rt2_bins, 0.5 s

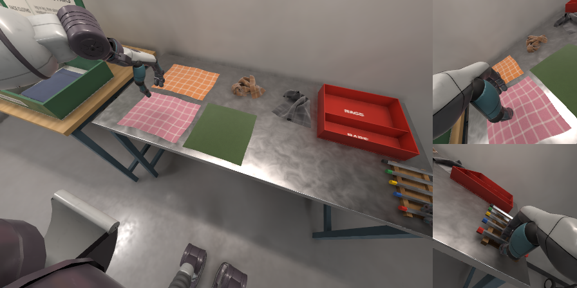R 554 -589 29, 29 1 -96, 96 6 29, 9, tips 21 43 153, 31 72 155, 6 74 155. L 567 467 193, -1 0 -100, -100 0 1, 50, tips 21 -23 153, 30 -93 155, 6 -93 154. Base. Head 24 57. Camera 197 28 584, 49 22 -84, 41 -91 0

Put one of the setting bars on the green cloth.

0 128 132 151 128 128 128 255 128 128 128 128 128 128 128 128 128 128 128 128 128 128 128 148 128 128 128 128 128 128 128 128 128 128 128 128 128 128
